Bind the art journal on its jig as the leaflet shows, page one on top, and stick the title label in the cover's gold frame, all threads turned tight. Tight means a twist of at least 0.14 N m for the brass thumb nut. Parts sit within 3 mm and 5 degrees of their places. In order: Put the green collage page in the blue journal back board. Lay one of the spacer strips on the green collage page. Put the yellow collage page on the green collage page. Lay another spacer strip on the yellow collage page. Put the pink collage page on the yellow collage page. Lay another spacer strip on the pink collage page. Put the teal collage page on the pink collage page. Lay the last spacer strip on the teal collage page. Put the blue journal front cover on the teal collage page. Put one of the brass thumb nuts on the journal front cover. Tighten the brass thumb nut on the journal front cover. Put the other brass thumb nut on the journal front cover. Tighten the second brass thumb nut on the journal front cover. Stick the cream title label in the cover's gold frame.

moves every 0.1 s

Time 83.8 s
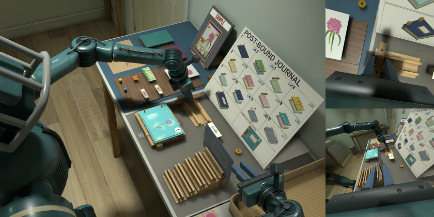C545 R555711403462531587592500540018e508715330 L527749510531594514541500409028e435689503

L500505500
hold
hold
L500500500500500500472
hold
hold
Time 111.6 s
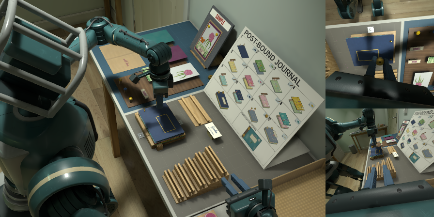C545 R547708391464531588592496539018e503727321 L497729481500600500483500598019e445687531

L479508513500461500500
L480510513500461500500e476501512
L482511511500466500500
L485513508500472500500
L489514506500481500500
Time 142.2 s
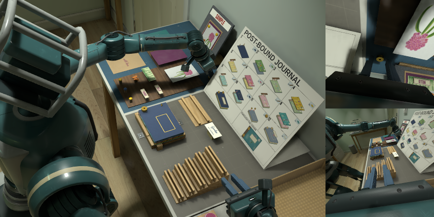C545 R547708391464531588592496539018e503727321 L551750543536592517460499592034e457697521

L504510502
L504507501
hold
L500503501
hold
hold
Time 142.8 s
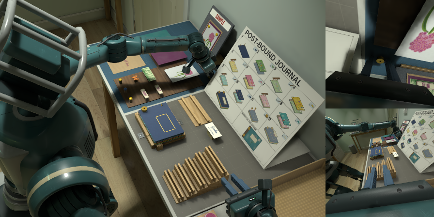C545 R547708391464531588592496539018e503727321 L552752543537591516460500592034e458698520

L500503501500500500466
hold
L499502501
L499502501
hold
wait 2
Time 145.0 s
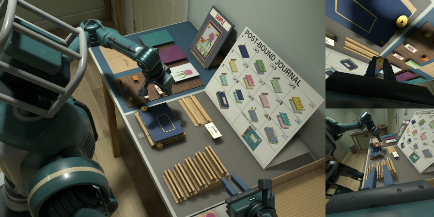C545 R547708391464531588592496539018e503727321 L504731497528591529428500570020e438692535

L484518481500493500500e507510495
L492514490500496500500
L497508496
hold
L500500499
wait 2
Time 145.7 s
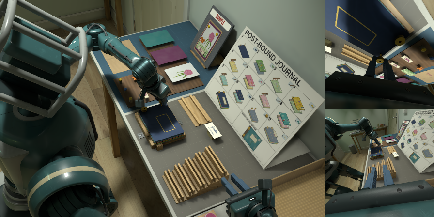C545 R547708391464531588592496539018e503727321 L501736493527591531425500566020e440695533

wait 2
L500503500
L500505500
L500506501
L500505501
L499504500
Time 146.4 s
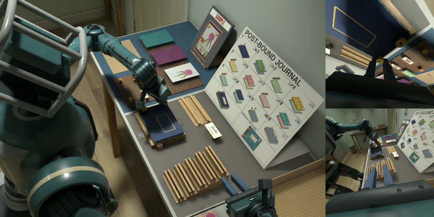C545 R547708391464531588592496539018e503727321 L501738493527591531425500566020e439696533

L499504500
hold
hold
hold
L500499499500500500510
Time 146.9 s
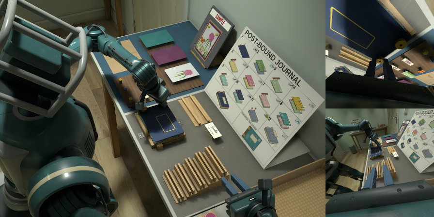C545 R547708391464531588592496539018e503727321 L501739493527591531425500566020e439696533

hold
hold
hold
hold
hold
L500502500488485504500
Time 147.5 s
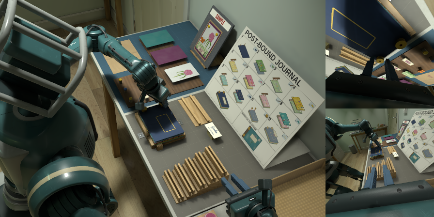C545 R547708391464531588592496539018e503727321 L501739492526592530423501564030e439696533

L499503500476470508500
L499503499473464511500
L499503499476463512500e501505498
L500502499485462508500
L500500499495462503500
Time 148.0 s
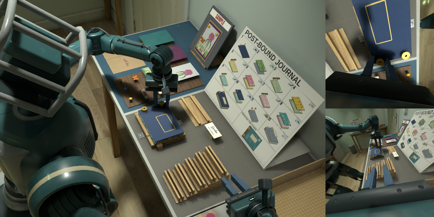C545 R547708391464531588592496539018e503727321 L501740492500600499400500500030e439700533

L499500499500462500500
L500500500501462500500
L500500501500462500500
L500500500500464500500
L500500500500477500500
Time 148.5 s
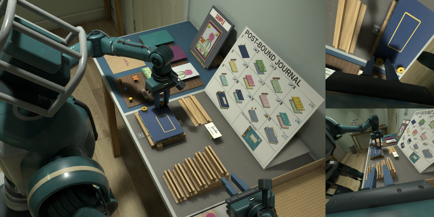C545 R547708391464531588592496539018e503727321 L500740492500600499422500438030e439702532

hold
hold
hold
L500500500500523500470e499495502
L500500500500546500500
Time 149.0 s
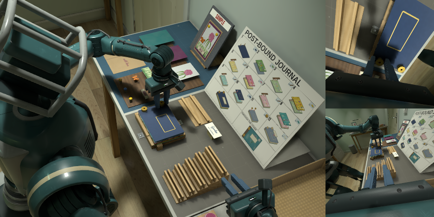C545 R547708391464531588592496539018e503727321 L501740492500600499411500454023e439702532

L499500501500556500500
L500500501500557499500
L500500501500557500500
L500500501500556500500
L500500500500556500500e499494502
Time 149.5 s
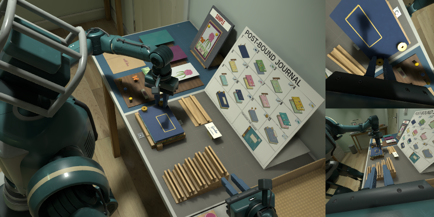C545 R547708391464531588592496539018e503727321 L500740492500600499415501553020e439700533

L500500500500556500500
L500500500500557500500
L500501500500557500500
L501501500500556500500
L501501500500557500500
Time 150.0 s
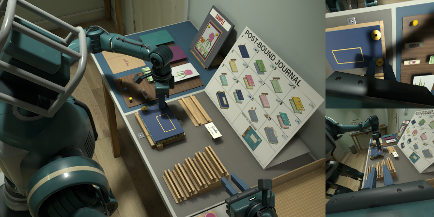C545 R546708391464531588592496539018e503727321 L500740493500600499503501600020e439698533

L501501500500557500500e500495501
L501501500500557500500
L500501500500557500500
L500501499500556500500
L500501499500557500500
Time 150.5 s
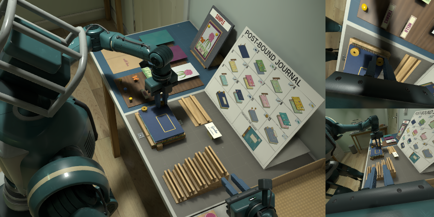C545 R547708391464531588592496539018e503727321 L500740493501600499588500548020e438696534

L500501499500557500500e500495501
L500501500500557500500
L500501500500556500500
L500501500500556500500
L499501500500557500500
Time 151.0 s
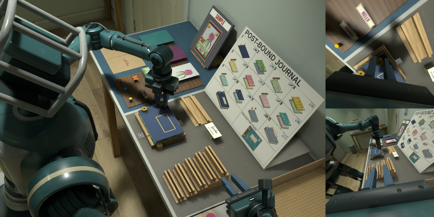C545 R547708391464531588592496539018e503727321 L501740492501600499586499448020e438695534

L499501500500557500500
L499501500500556500500e501495500
L499501500500556500500
L499501500500556500500
L499501501500557500500
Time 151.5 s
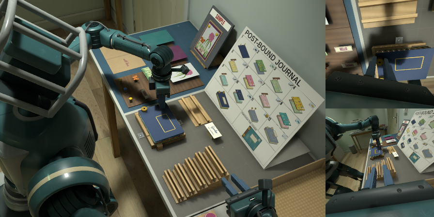C545 R547708391464531588592496539018e503727321 L501740492501600499499499400020e438693534

L499501501500553500500
L499501501500533500500
L499501501501513500500
hold
hold
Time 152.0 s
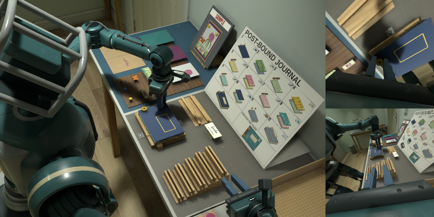C545 R547708391464531588592496539018e503727321 L501740492501600499459499409020e438693534

L499501501500476500510
L499501501500453500507e500499500
L500501501500443500500
L500499500500444500500
L500500500500444500500
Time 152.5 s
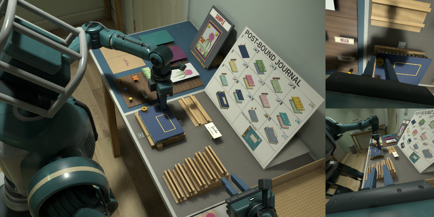C545 R547708391464531588592496539018e503727321 L500741493501600499542499409027e438694534

L500500500500444500500
L500500500500444500500
L500500500500444500500e500499500
L500500500500443500500
L500500500500443500500
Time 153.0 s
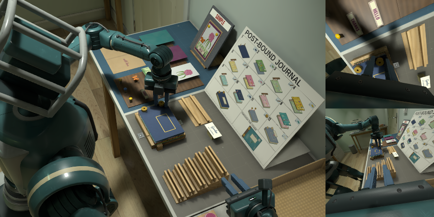C545 R547708391464531588592496539018e503727321 L500741493501600499600499490027e438695534

L500500500500444500500
L500500500500444500500
L500500500500444500500
L500500500500444500500e502499499
L500500500500443500500
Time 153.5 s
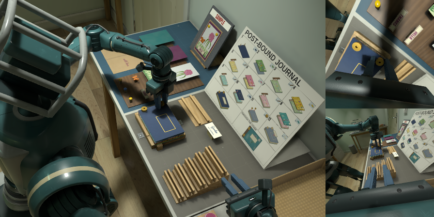C545 R547708391464531588592496539018e503727321 L500741492501600499567500574027e438696534

L500500500500444500500
L500500500500444500500
L500500500500443500500
L500500500499444500500
L500500500499444500500e499502500
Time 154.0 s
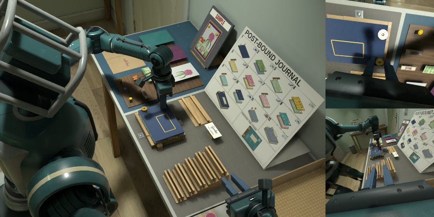C545 R547708391464531588592496539018e503727321 L500741493501600499460501592027e438698533

L500500500500443500500
L500500499500444500500
L500501499500444500500
L500500500500443500500
L500500500500443500500e500501500
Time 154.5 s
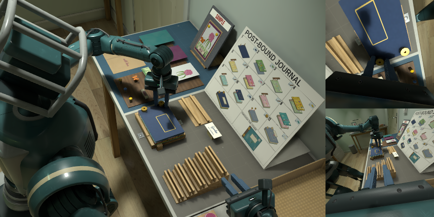C545 R547708391464531588592496539018e503727321 L500741493500600499401501512027e439701533

L500500500500443500500
L500500500500444500500
L500500500500448500500
L500500500500466500500
hold
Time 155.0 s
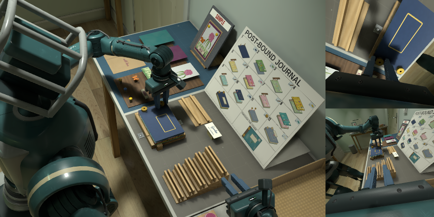C545 R547708391464531588592496539018e503727321 L500741493501600499423500436027e439702532

L500500500500498500500
hold
L500500500500504500473
L500500500500523500500
L500500500500544500500
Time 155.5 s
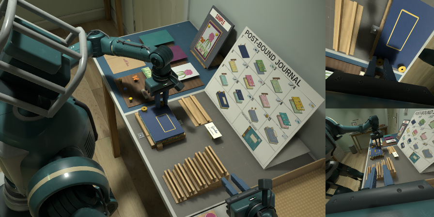C545 R547708391464531588592496539018e503727321 L500741492500600499411500455020e439702532

L500501500500554500500e499493502
L500501500500556500500
L500501501500557500500
L500501501500557500500
L500501501500556500500
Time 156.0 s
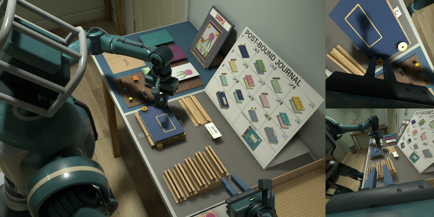C545 R547708391464531588592496539018e503727321 L500741492500600499416501554020e439700533

L500501501500557500500
L500501501500556500500
L500501500500556500500e499494502
L500501500500557500500
L500501500500557500500
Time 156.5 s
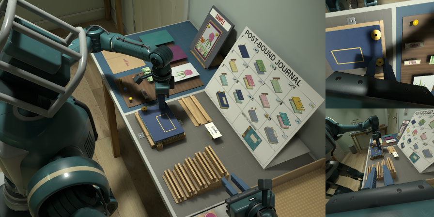C545 R547708391464531588592496539018e503727321 L500741493500600499503501600020e438697534

L500501500500557500500
L500501500500557500500
L500501500500556500500
L500501500500556500500e500494501
L500501500500557500500
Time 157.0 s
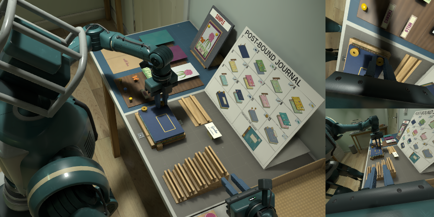C545 R547708391464531588592496539018e503727321 L500741493501600499588500548020e438696534

L500501500500556500500
L500501500500556500500
L500501500500556500500
L499501500500557500500
L499501500500557500500
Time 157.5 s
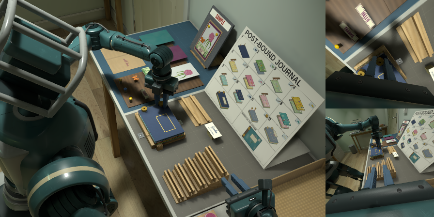C545 R547708391464531588592496539018e503727321 L500741493501600499586499448020e438695534

L499501500500556500500e501495500
L500501500500557500500
L500501500500557500500
L499501500500556500500
L499501501500556500500
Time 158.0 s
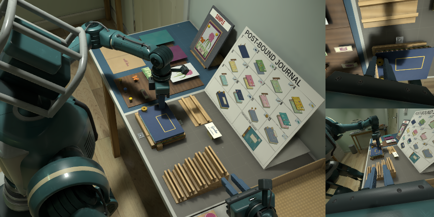C545 R547708391464531588592496539018e503727321 L500741492501600499498499400020e438694534

L499501501500553500500
L499501501500533500500
hold
hold
L499500501501500500500
hold
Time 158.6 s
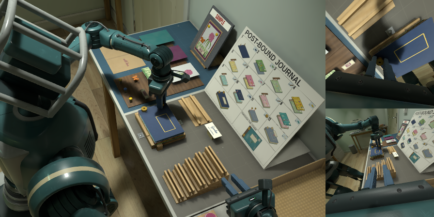C545 R547708391464531588592496539018e503727321 L500741492501600499459499409020e438693534

L499500501500496500510
L499500501500476500507e500498500
L500500501500455500500
L501500500500446500500
L500500499500444500500
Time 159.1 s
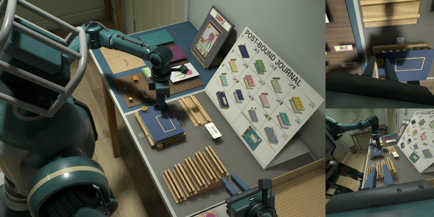C545 R547708391464531588592496539018e503727321 L500741493501600499522499402027e438694534

L500500500500444500500e500501500
L500500500500443500500
L500500500500444500500
L500500500500443501500
L500499500500444500500e500500500
